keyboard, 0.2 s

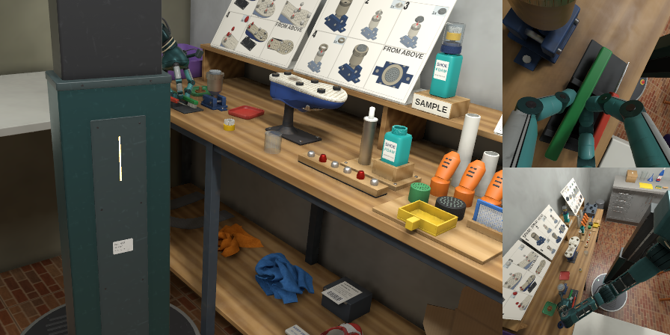R -202 475 1730, 21 89 -39, -76 -10 -64, 8, tips 0 -23 154, 6 4 148, -6 3 149. Base. Camera 504, 2 38 93, 100 -6 0

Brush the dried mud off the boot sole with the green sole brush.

> x8 index -3 -2 -2 middle 2 -1 -1
